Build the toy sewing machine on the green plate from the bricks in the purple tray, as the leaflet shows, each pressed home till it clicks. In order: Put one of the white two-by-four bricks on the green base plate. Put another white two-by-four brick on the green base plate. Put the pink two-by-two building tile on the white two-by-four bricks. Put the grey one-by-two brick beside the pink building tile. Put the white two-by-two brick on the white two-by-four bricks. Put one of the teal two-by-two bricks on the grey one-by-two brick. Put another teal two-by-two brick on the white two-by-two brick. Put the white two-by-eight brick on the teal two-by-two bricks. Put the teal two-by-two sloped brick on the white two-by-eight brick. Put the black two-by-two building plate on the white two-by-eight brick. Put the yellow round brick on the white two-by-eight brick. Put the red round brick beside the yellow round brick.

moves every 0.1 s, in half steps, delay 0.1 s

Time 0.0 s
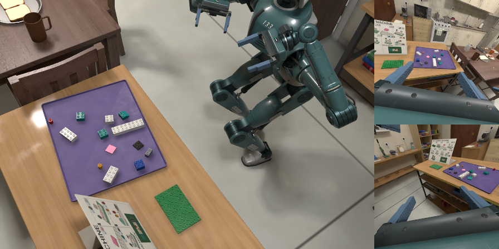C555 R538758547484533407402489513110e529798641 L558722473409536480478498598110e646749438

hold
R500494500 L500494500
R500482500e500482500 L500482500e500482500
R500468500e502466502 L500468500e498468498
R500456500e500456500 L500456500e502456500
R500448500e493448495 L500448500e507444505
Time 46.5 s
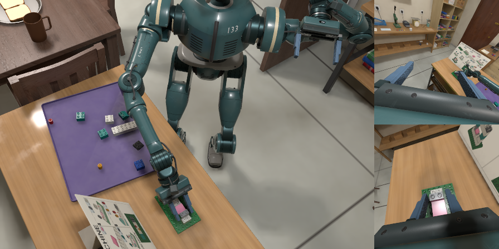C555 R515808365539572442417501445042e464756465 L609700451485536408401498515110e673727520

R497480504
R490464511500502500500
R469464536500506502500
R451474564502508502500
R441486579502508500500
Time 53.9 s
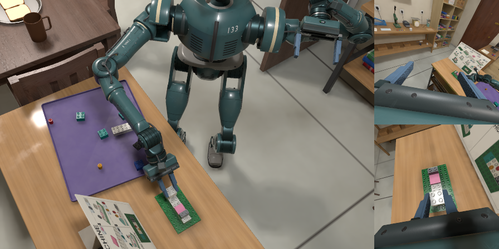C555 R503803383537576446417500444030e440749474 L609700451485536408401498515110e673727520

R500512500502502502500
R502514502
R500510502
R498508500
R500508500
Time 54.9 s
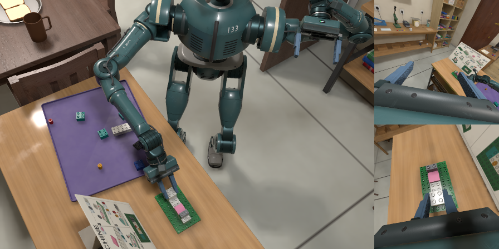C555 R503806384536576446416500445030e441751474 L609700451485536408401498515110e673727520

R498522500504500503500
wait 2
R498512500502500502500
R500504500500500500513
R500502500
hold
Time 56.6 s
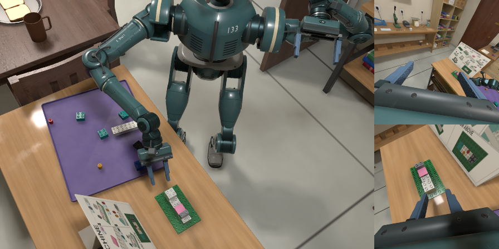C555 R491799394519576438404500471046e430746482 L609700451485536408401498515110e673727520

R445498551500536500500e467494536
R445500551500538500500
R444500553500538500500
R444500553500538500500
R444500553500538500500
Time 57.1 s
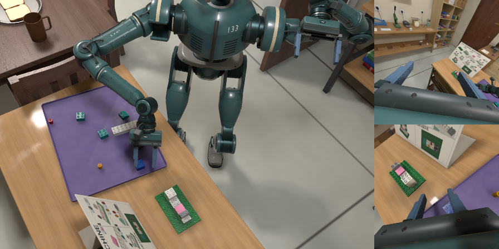C555 R476798408496575434400500505052e421745492 L609700451485536408401498515110e673727519

R446502553500536500500
R446502555500536500500
R446502555500538500500
R446502555500538502500e485494524
R446504555500538502500
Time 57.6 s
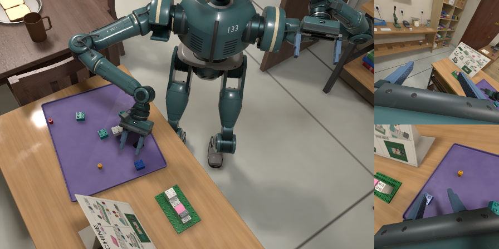C555 R461798423474574439408501540052e416746501 L609700451485536408401498515110e673727519

R446504555500538500500
R446504557500536500500
R446506557500536502500
R448508558502536502500
R450508556502536500500
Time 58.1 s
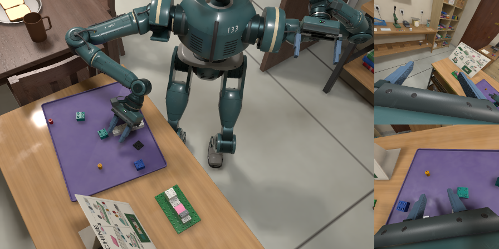C555 R446799439453573451428501569052e412746509 L609700451485536408401498515110e673727520

R455510550500534500500
R467518536500526502500
R481522520500514502500
R493516509500506500500
hold
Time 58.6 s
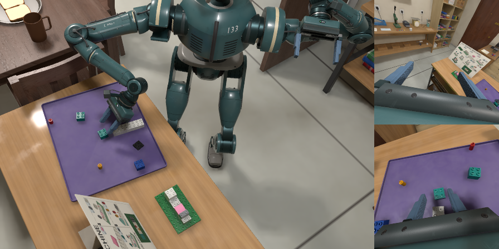C555 R436803450442573464448500585052e410747514 L609700451485536408401498515110e673727520

hold
hold
R489518492502500500500
R481534489
R487540492
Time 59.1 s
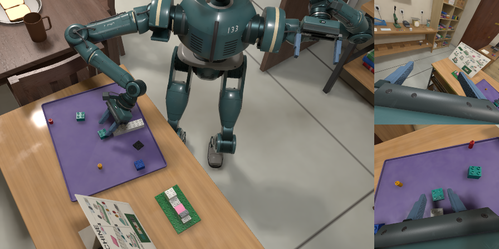C555 R434806450441573466449500586052e410748514 L609700451485536408401498515110e673727520

R496534497e503504494
R500520500
hold
hold
R500500500500500500460
R500500500500500500460
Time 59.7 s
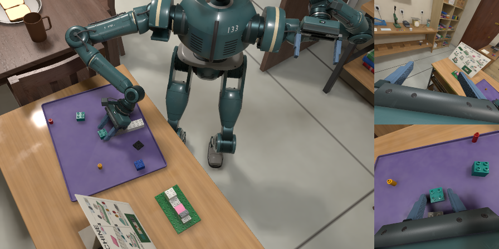C555 R433812449442573465449500586052e410749514 L609700451485536408401498515110e673727520

R500500500500500500460
R500500500500500500460
R500500500500500500466
hold
hold
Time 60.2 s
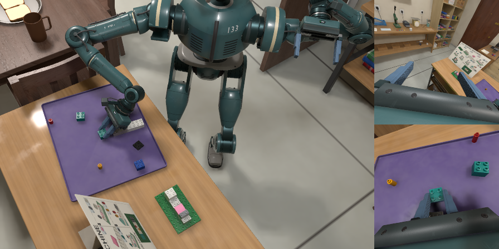C555 R433812449441573465449500586030e410749514 L609700451485536408401498515110e673727520

hold
R504478497500496500500
R512460489500492500500
R531460466500480500500
R550468442500470500500
R560476431500464500500
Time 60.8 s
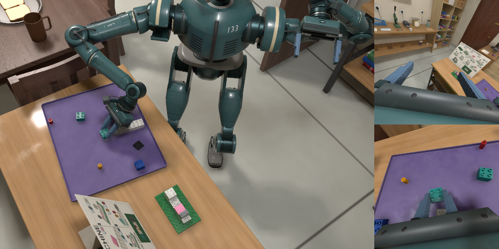C555 R438805444446573459439499580030e410748513 L609700451485536408401498515110e673727520

R562480430500462500500
R566482430498462500500e520494456
R566484428498462500500e522490455
R566486428500462500500
R566488430500462500500
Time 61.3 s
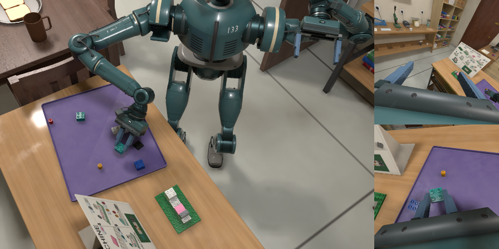C555 R456800424463573443416499554030e416747500 L609700451485536408401498515110e673727520

R566488432500462498500
R566488430498462498500
R568488430498464500500
R568490432498464500500
R568490432500462500500e531490464
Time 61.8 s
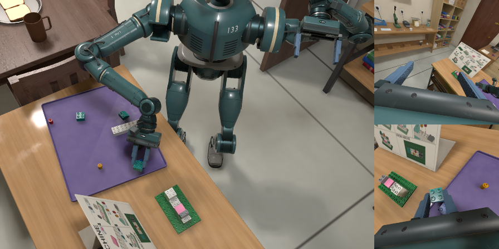C555 R474797405485573434402499521030e423746489 L609700451486536408401498515110e673727520

R566490432500462500500e535490462
R568492432500462498500e542494459
R567494434500462498500e544496461
R565494434498462500500e547496462
R567496434498462500500
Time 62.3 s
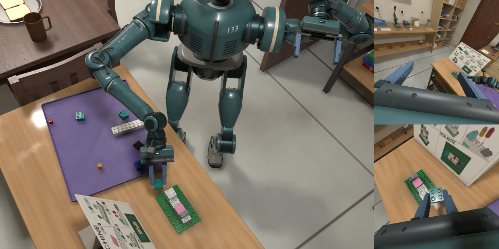C555 R493795386510574433401500485030e435744478 L609700451486536408401498515110e673727520

R567498436500462498500
R565498436500464498500
R563502438498464500500
R560510443500466500500
R541520463500478500500
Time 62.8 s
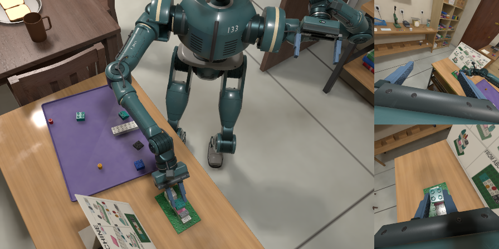C555 R511794369532573440412500452030e453746467 L609700451486536408401498515110e673727520

R520530483500488500500
R505522495
hold
R498502500
hold
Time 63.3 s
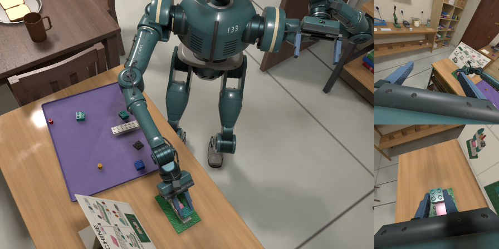C555 R515798365537574443417500444030e464750464 L609700451485536408401498515110e673727520

hold
R500506500
R498512498
R498512498498498498500
R500508498
